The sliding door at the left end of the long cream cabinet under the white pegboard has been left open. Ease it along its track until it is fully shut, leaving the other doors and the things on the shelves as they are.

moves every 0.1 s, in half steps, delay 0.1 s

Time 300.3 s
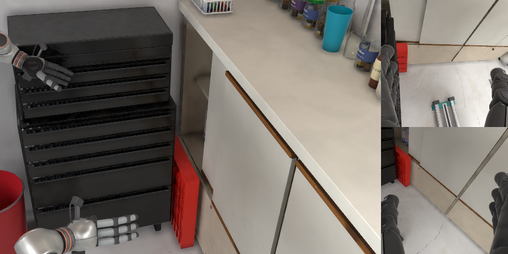C535 R461732468560536571579463452126t500425645i523574647m500574647r477574647e379773396 L396720624588545488501473404126t500576645i523426647m500426647r477426647e278641632

hold
R500496500 L500496500
R500488500e500488500 L500488500e500488500
R500478500e498478501 L500478500e501478502
R500468500e498466501 L500468500e501468502
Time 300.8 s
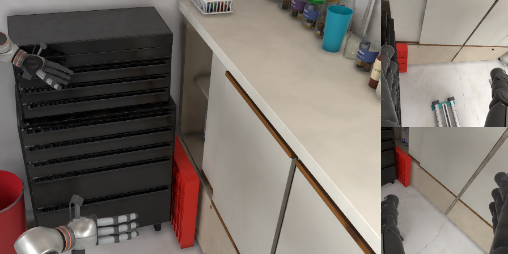C535 R461730468560536571579463452126t500425645i523574647m500574647r477574647e379772396 L396718624588545488501473404126t500576645i523426647m500426647r477426647e277640632

R500460500e500460498 L500460500e500460500
R500450500e507454497 L500450500e497454495
R500448500e509454498 L500448500e497452493
R500454500e504456499 L500454500e499456498
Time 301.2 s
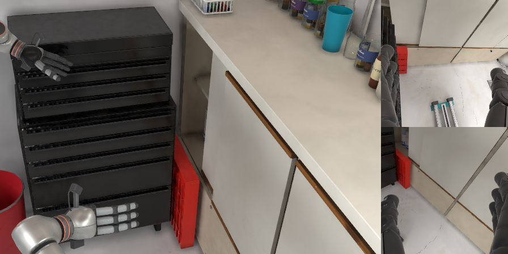C535 R461720468560536571579463452126t500425645i523574647m500574647r477574647e380764396 L396708624588545488501473404126t500576645i523426647m500426647r477426647e277631632

R500460500e498458500 L500460500e500460500
R500460500e498460500 L500460500e500460500
R500458500e500460500 L500460500e500458500
R500458500e500458500 L500458500e500458500
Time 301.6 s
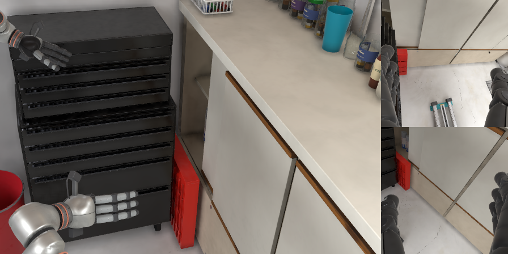C535 R461711468560536571579463452126t500425645i523574647m500574647r477574647e381754395 L396699624588545488501473404126t500576645i523426647m500426647r477426647e277622631

R500458500e500458500 L500456500e498458500
R500460500e498460500 L500460500e500460500
R500460500e498460500 L500460500e500460500
R500460500e498460500 L500460500e500460500
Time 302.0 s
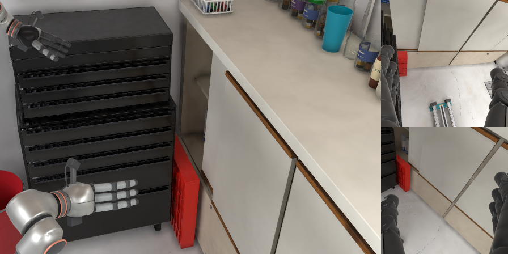C535 R461702468560536571579463452126t500425645i523574647m500574647r477574647e381745395 L396690624588545488501473404126t500576645i523426647m500426647r477426647e277613631

R500460500e498460500 L500460500e500460500
R500462500e498460501 L500462500e501460502
R500458500e500458500 L500458500e500458500
R500460500e500460500 L500460500e500460500
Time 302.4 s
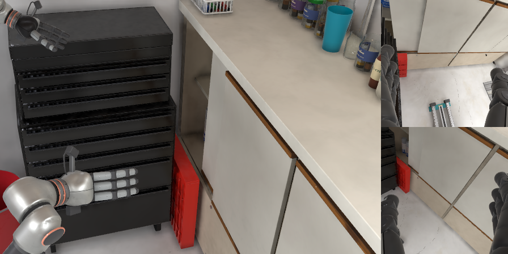C535 R461693468560536571579463452126t500425645i523574647m500574647r477574647e381736395 L396681624588545488501473404126t500576645i523426647m500426647r477426647e277604631

R500462500e498462500 L500462500e500462500
R500462500e498462501 L500462500e500462502
R500466500e493462503 L500466500e503462505
R500476500e489470504 L500476500e504470507
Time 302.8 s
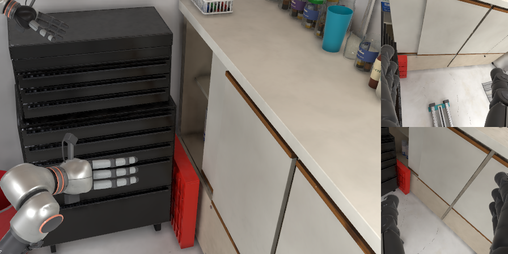C535 R461684468560536571579463452126t500425645i523574647m500574647r477574647e381727395 L396672624588545488501473404126t500576645i523426647m500426647r477426647e277595631

R500488500e493484503 L500488500e503484505
hold
hold
hold
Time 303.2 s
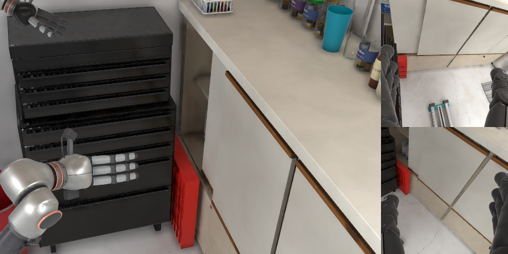C535 R461682468560536571579463452126t500425645i523574647m500574647r477574647e379723396 L396670624588545488501473404126t500576645i523426647m500426647r477426647e278591632

hold
hold
B507500498
B518500495
B531500492
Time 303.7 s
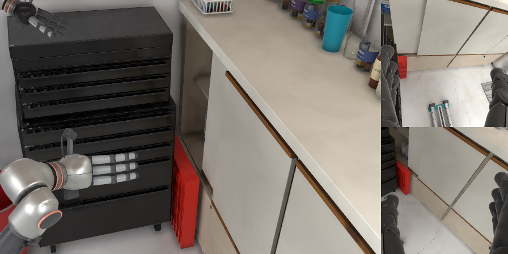C535 R461682467560536571579463452126t500425645i523574647m500574647r477574647e380723396 L396670624589545488501473404126t500576645i523426647m500426647r477426647e279591633

B543500489
B552500486
B559501484
B562502483
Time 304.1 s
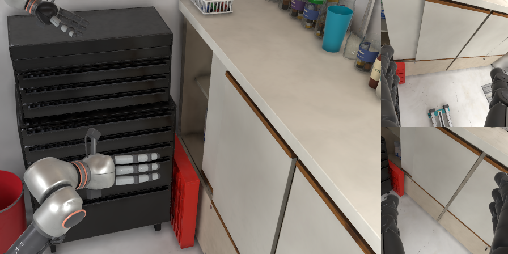C535 R477682468563536569578463449126t500425645i523574647m500574647r477574647e393723399 L417670627588545485498473404126t500576645i523426647m500426647r477426647e300591639

B563503483
B561504483
B556504484
B548503487
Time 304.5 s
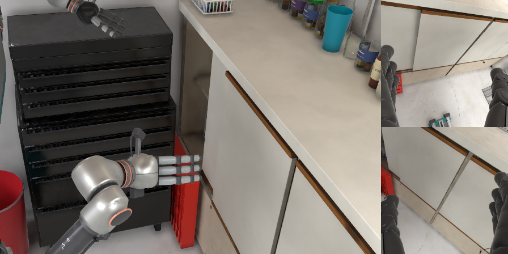C535 R501682470566536566575463445126t500425645i523574647m500574647r477574647e413723405 L450670631587545481493473404126t500576645i523426647m500426647r477426647e333591649

B539503490
B528503492
B515502495
hold
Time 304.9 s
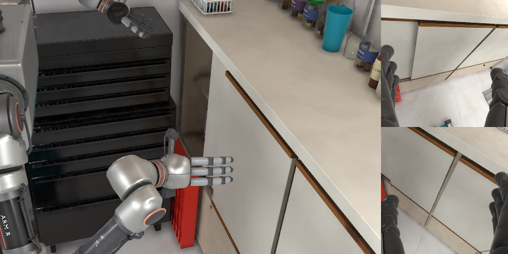C535 R517683470568536564573463443126t500425645i523574647m500574647r477574647e427723409 L472670633586546478489473404126t500576645i523426647m500426647r477426647e355591655

hold
hold
hold
hold
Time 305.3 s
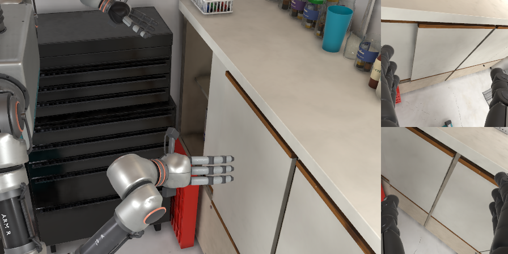C535 R517682470568536564573463442126t500425645i523574647m500574647r477574647e427723409 L471670633586545477489473404126t500576645i523426647m500426647r477426647e356591656

hold
hold
hold
hold
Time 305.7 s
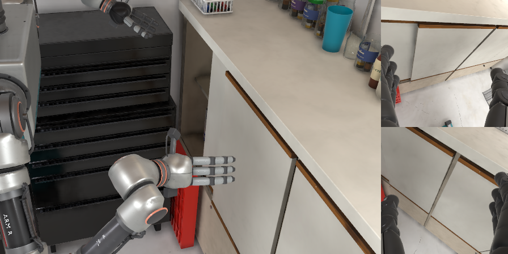C535 R518682470568536563573463442126t500425645i523574647m500574647r477574647e428723409 L472670634586545477489473404126t500576645i523426647m500426647r477426647e356591656

hold
L503506512497504490500t500495500i500505500m500505500r500505500
L506512523494506477500t500489500i500511500m500511500r500511500
L509516527495508473500t500488500i500512500m500512500r500512500
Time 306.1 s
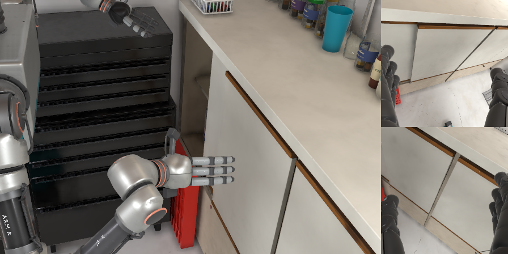C535 R518682470568536564573463442126t500425645i523574647m500574647r477574647e427723409 L472670634587542476487473405126t500575645i523427647m500427647r477427647e353595658

L513518528497506473500t500490500i500511500m500511500r500511500
L520520518503506476500t500493500i500511500m500511500r500511500
L527520511508506481500t500494500i500511500m500511500r500511500
L529520511510506483500t500494500i500511500m500511500r500511500
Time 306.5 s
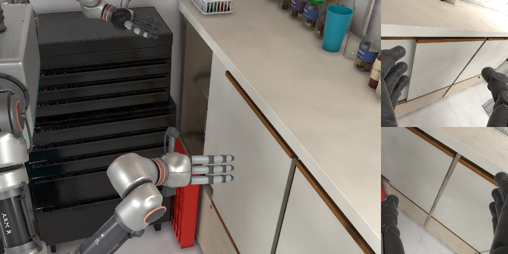C535 R517682471568536564573463443126t500425645i523574647m500574647r477574647e428723409 L475674640592524470477475406102t500562646i523442647m500442647r477442647e345623668

L526520517510504485500t500493500i500511500m500511500r500511500
L526524517513506489500t500492499i500511500m500511500r500511500
L532530516519510494500t500491499i500512500m500512500r500512500
L537534514523512496500t500490500i500510500m500510500r500510500
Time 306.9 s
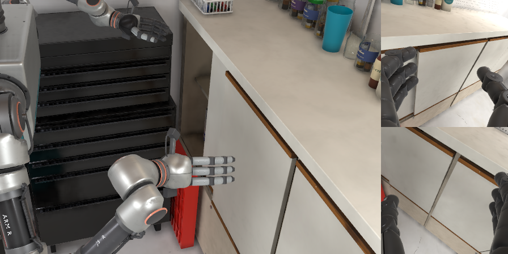C535 R517682470568536564573463442126t500425645i523574647m500574647r477574647e428723409 L482678642593517467469486406081t500555646i523456647m500456647r477456647e347640672

L539536512524516503500t500490500i500505500m500505500r500505500
L539540512525518509500t500490500i500503500m500503500r500503500
L537544512525520513500t500490500
L537546512524520517500t500499500i500502500m500502500r500502500
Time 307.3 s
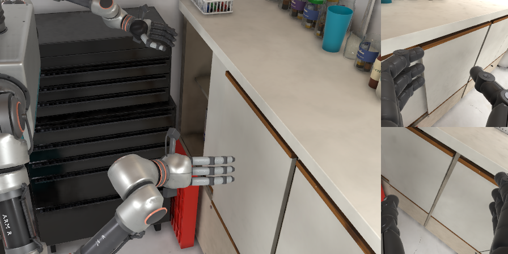C535 R517682470568536563573463442126t500425645i523574647m500574647r477574647e428723409 L490686645588525460458502409062t500544645i523464647m500464647r477464647e357647674

L535548510526520519500t500493499i500506499m500506499r500506499
L535552510526518519500t500496500i500500499m500500499r500500499
L537554510526516519500t500494499i500502499m500502499r500502499
L537556508526514519500t500498500i500497500m500497500r500497500e570498504
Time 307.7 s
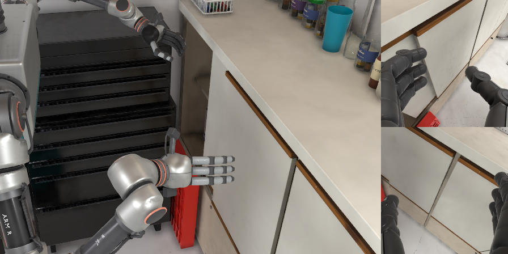C535 R517682470568536563573463442126t500425645i523574647m500574647r477574647e428723409 L498697647577544453444512418052t500538645i523468646m500468646r477468646e371647677

L535558508528512519500e572494500
L538556506530510519500
L538558506532508518500
L538558506532508516500
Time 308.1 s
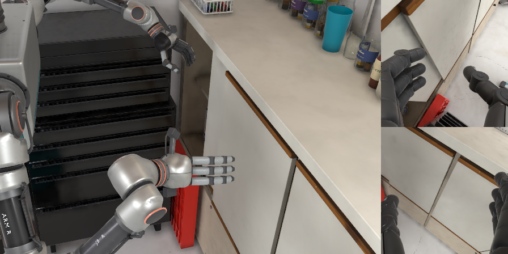C535 R517682470568536563573463442126t500425645i523574647m500574647r477574647e427723409 L505710648564563457433519428052t500536645i523466646m500466646r477466646e386647677

L540556506533508514500
L542558507533506514500e572496484
L544556507535504510500
L548552505537506508500
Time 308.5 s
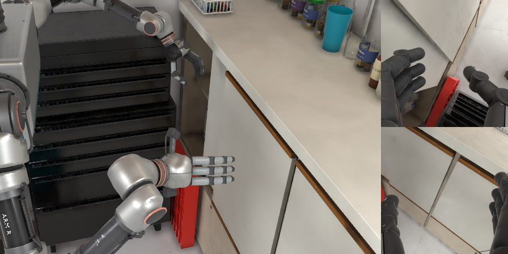C535 R517682470568536563573463442126t500425645i523574647m500574647r477574647e427723409 L514723650554579470426527438052t500536645i523466646m500466646r477466646e402647674

L550550506536506506500
L553548508536506502500
L553544508534506500500
L552538506532506500500
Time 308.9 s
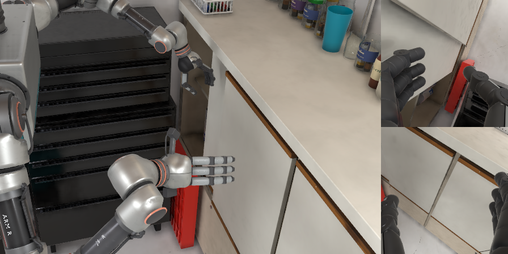C535 R517682470568536563573463442126t500425645i523574647m500574647r477574647e428723409 L525734653549587490422538451053t500536645i523465646m500465646r477465646e418649668

L546530505526506499500
L538522504521506496500
L528516503516506498500e530510479
L520514502512504497500e526504483
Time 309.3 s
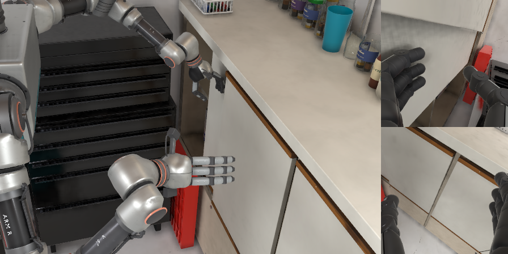C535 R517682470568536563573463442126t500425645i523574647m500574647r477574647e428723409 L535741654549587505420547463053t500536645i523465646m500465646r477465646e429654661

L516510502510502497500e515506488
L516510502508502499500e511508489
L516510502i500497501m500498501r500498501e509504491
Li500496501m500496501e509502493
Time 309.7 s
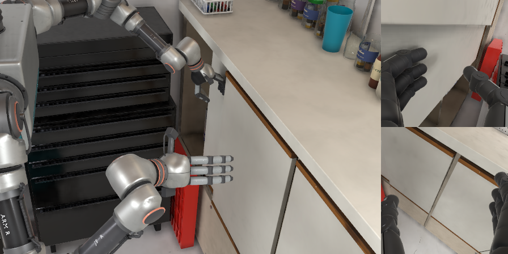C535 R516682470568536564573463442126t500425645i523574647m500574647r477574647e427723409 L537743655551585512420552469050t500536645i523469646m500468646r477468646e432655659

Li500495501r500496501
Li500494501m500494501r500495501
L512508501i500493501r500494501
L509508509501502508500i500492501m500493501
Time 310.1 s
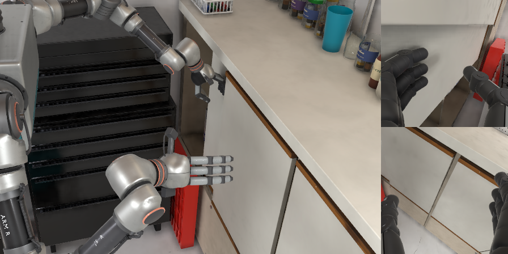C535 R516682470568536564573463442126t500425645i523574647m500574647r477574647e428723409 L537743655552585512421553469049t500536645i523469646m500469646r477469647e432656659

L506508523505502511500i500492501m500493501r500493500
L500508538511500513500i500492501m500492501
L494506554513498513500i500491500m500492500r500492500
L491504567514498518500m500492500r500492500
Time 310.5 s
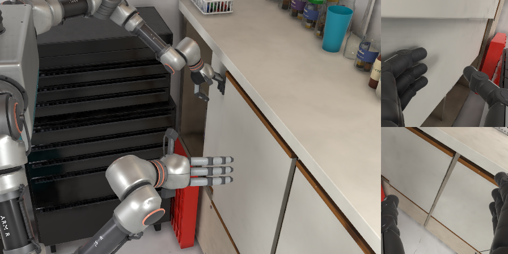C535 R517682469569536564573463442126t500425645i523574647m500574647r477574647e428723409 L536743658549586516419552474050t500536645i523468647m500468647r477469647e432655659

L485502581516496520500m500492500r500491500
L484502589518496522500i500491500m500491500e505502494
L482502593518494522500r500491500e505504494
L482502589516494520500m500491500r500490500e509498493
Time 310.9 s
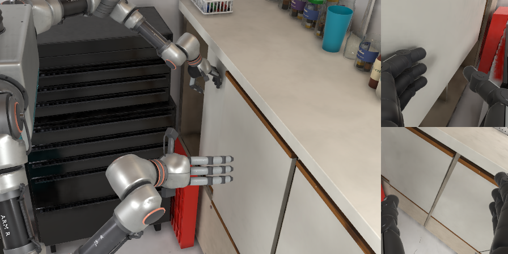C535 R516682470568536564573463442126t500425645i523574647m500574647r477574647e428723409 L530742672540587528414546480051t500536645i523467647m500467647r477468647e431654660

L485500585514494520500e515496490
L490502573510494517500
L493502564509494513500
L496504552507496511500m500491500
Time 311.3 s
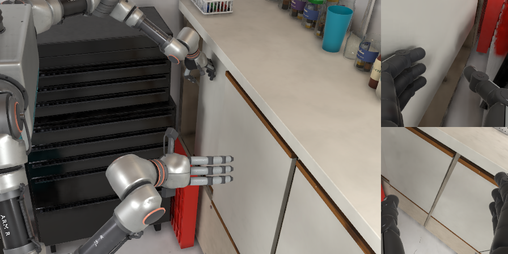C535 R516682470568536564573463442126t500425645i523574647m500574647r477574647e428723409 L524741689530588538409538483052t500536645i523466647m500466647r477467647e431653660

L499504544505496509500i500492501r500490500
L502504536503496508500
L504504533503496508500
L508504521501496506500
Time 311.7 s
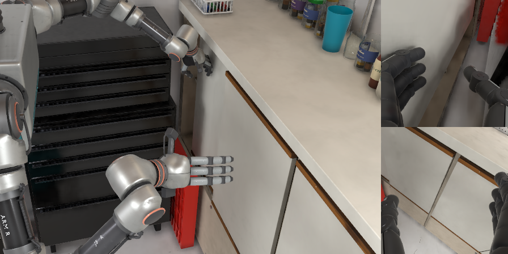C535 R516682470568536564573463442126t500425645i523574647m500574647r477574647e428723409 L521741697526587543408535484052t500536645i523465647m500466647r477466647e431654660

hold
L513504508500496504500
Li500493500r500490500
L511506507
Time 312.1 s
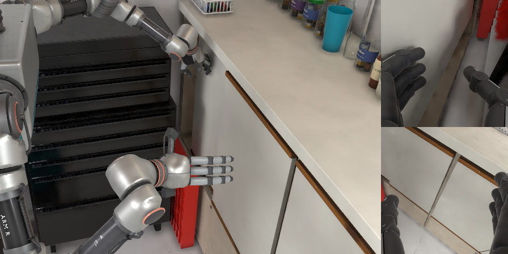C535 R516682470568536564573463442126t500425645i523574647m500574647r477574647e428723409 L521741699525586544407534484052t500536645i523465647m500466647r477466647e431654660

L494506503
L476506495
L485504468494498499500i500496500
L507502440489500493500i500504500m500503500r500503500
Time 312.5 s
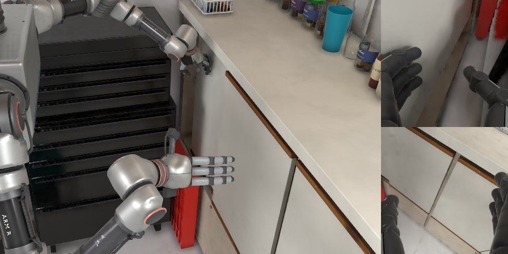C535 R517682470568536563573463442126t500425645i523574647m500574647r477574647e428723409 L519742699524586544407534484059t500536645i523460647m500459647r477459647e428654662

L523500416483502488500i500506500m500507500r500507500
L531504403481502486500r500508500
L535508399478502481500e502504498
L537508399476502479500m500502500e500506498
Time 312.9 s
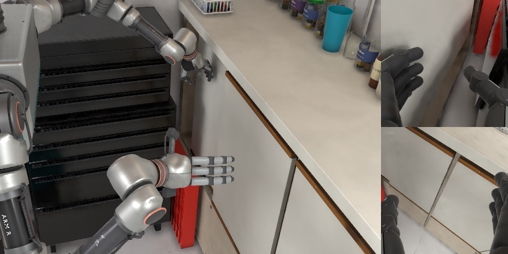C535 R517682470568536564573463442126t500425645i523574647m500574647r477574647e428723409 L523742682531588535410540481055t500536645i523464647m500463647r477463647e427654662

L535506403474502479500e500514498
L532504411474502481500e498518498
L530502431478502483500e507510495
L528502451481500488500e509508493
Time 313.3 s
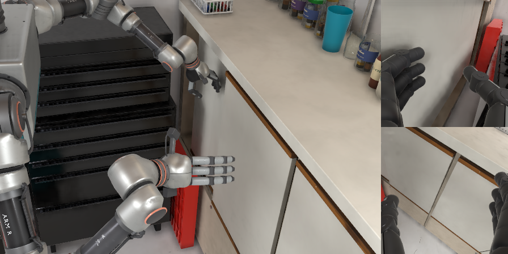C535 R517682470568536563573463442126t500425645i523574647m500574647r477574647e428723409 L531743660545587519417549474053t500536645i523465647m500465647r477465647e428657662

L525502477489500493500
L523502496
L517498506
L513498509i500500499
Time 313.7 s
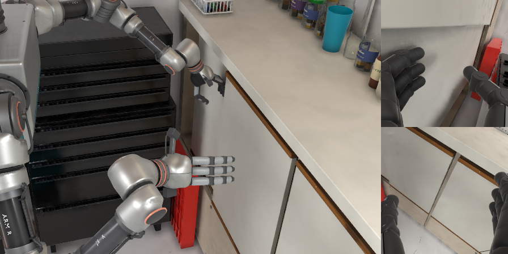C535 R517682470568536563573463442126t500425645i523574647m500574647r477574647e427723409 L537744654550586511419551469052t500536645i523465647m500466647r477466647e430658660

L510500517504500502500
L503500528507500507500i500496500m500496500r500496500
L497502542511500509500i500494500
L492502553513498509500i500493501m500493501r500493501
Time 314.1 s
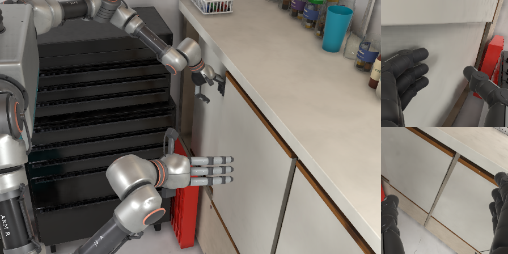C535 R517682470568536564573463442126t500425645i523574647m500574647r477574647e427723409 L537743656549586513419551472048t500536645i523470646m500470646r477470646e431658659

L488500569517498514500m500492501r500492501
L483498581518498518500i500492501m500492501r500491501
L480498588520496520500i500492501m500491500r500491501e509482495
L480498592520494520500i500491500m500491500r500490500e511486493
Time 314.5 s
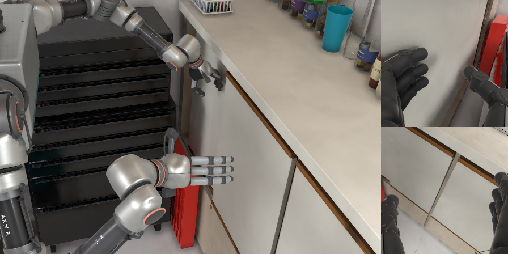C535 R517682470568536564573463442126t500425645i523574647m500574647r477574647e427723409 L532743668542587524415547478049t500536645i523469646m500469647r477470646e430657660

L480496590516494518500i500492500m500491500r500490500e509490495
L482496587514494518500i500491500r500490500e509496493
L488498575512496515500m500491500r500490500e511500491
L491498563509496511500m500491500e515496492
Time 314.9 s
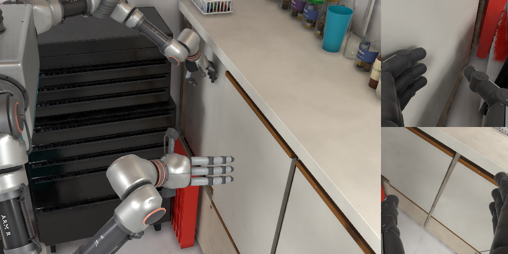C535 R517682470568536564573463442126t500425645i523574647m500574647r477574647e428723409 L526742685531588536410539482051t500536645i523467646m500467647r477468647e431655660

L496498552507496509500m500491500r500490500e515500492
L499498546507494509500i500492501
L500500540507494507500r500490500
L502502536505496507500r500490500
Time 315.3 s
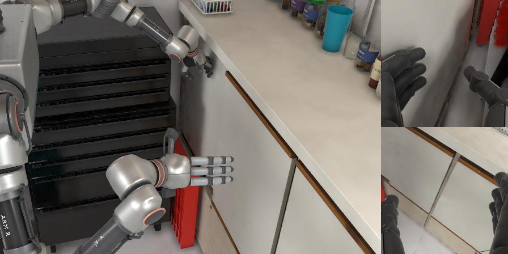C535 R517682470568536564573463442126t500425645i523574647m500574647r477574647e428723409 L522742695526587542408535484052t500536645i523466646m500466646r477467647e431654660

L505502529
hold
Lm500491501
Lr500490500
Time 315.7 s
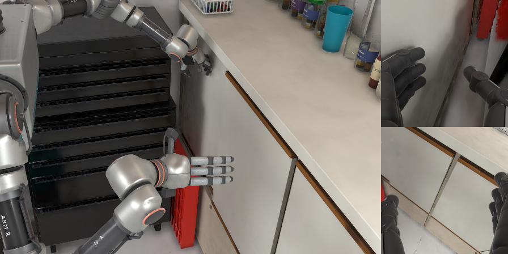C535 R517682470568536564573463442126t500425645i523574647m500574647r477574647e428723409 L521741698525586544407534485052t500536645i523465647m500466647r477466647e431655660

L509502513t500502500i500491500m500489500r500488500
L491502509t500508500i500485499m500483499r500481499
L472502501t500513500i500477498m500475498r500474498
L474500481496494500500t500517500i500474497m500472497r500470497
L486498462494492495500t500518500i500483499m500478498r500473496
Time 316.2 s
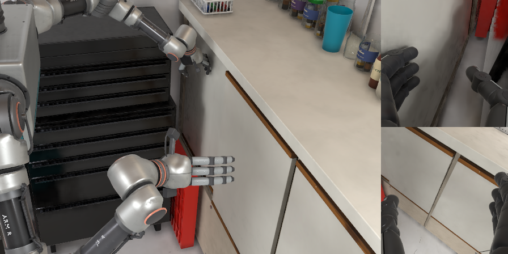C535 R517682470568536564573463442126t500425645i523574647m500574647r477574647e428723409 L518742699524586544407534484072t500542645i523452647m500452647r477452646e427654662

L489496438495492491500t500519500i500490500m500490500r500489500e483490510
L487498422493492487500t500519500i500491501m500495501r500493501e478492514
L475502417494494485500t500518500i500491502m500493502r500494502e468496519
L463502417496494485500i500494501m500494501r500496502
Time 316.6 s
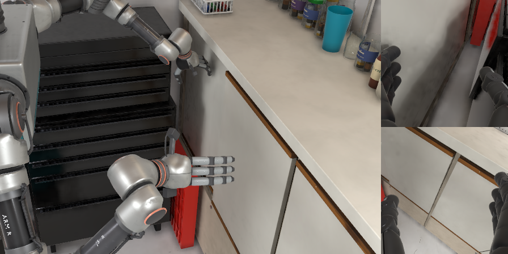C535 R517682470568536564573463442126t500425645i523574647m500574647r477574647e428723409 L515741686528586542411540477113t500562646i523433646m500432645r477429645e423652665

L454502421497496488500i500497500r500499501
L452500424499498488500t500503499r500502501
L455502435501498490500
L462502447501498492500
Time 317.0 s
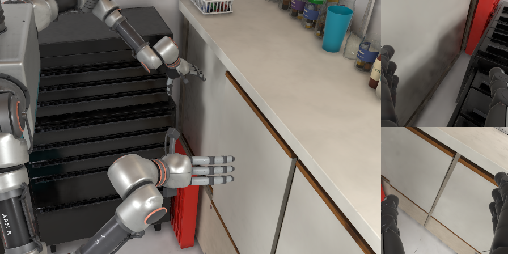C535 R517682470568536564573463442126t500425645i523574647m500574647r477574647e427723409 L506741668535584542416548474126t500574645i523426647m500425646r477425647e414653669

L477502469499500494500
hold
L500500500500500500500
hold
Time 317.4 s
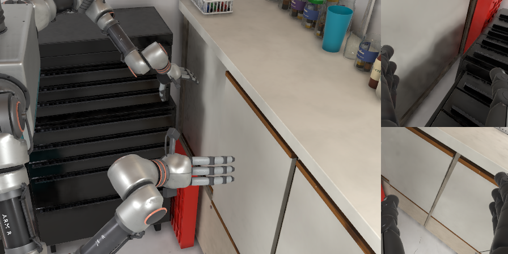C535 R517682470568536564573463442126t500425645i523574647m500574647r477574647e427723409 L501741661539582542419552474126t500575645i523426646m500425646r477426647e410655671

hold
hold
hold
hold
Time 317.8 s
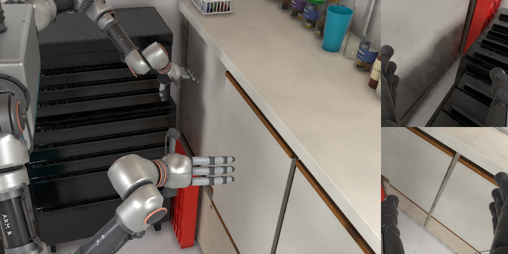C535 R517682470568536564573463442126t500425645i523574647m500574647r477574647e427723409 L501741661539582543419552473126t500575645i523426646m500425646r477426647e411655670

hold
hold
hold
hold
